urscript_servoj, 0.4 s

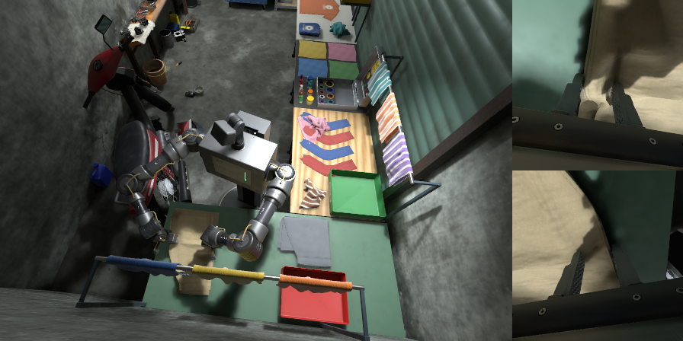R joints 87 29 -110 90 -63 2 -48, 534 -211 816, -4 12 -99, 32 -94 -12, 39. L joints 94 1 -124 99 -50 -4 26, 460 9 816, 4 -12 -99, 32 -94 13, 39. Torso joints 733. Base. Camera 635 336 2278, -45 -18 -88, -41 91 2
servoj([1.5137, 0.5065, -1.9263, 1.5682, -1.1027, 0.0421, -0.8370]) # right
rq_move(165) # right
servoj([1.6448, 0.0090, -2.1584, 1.7313, -0.8648, -0.0702, 0.4532]) # left
rq_move(165) # left
set_torso([0.733])
set_base([0.000, 0.000, 0.0000])

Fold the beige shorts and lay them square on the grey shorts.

servoj([1.4982, 0.5214, -1.9099, 1.5548, -1.0748, 0.0801, -0.8632]) # right
rq_move(192) # right
servoj([1.6309, 0.0347, -2.1508, 1.7394, -0.8255, -0.1032, 0.4301]) # left
rq_move(192) # left
set_base([0.000, 0.000, -0.0002])
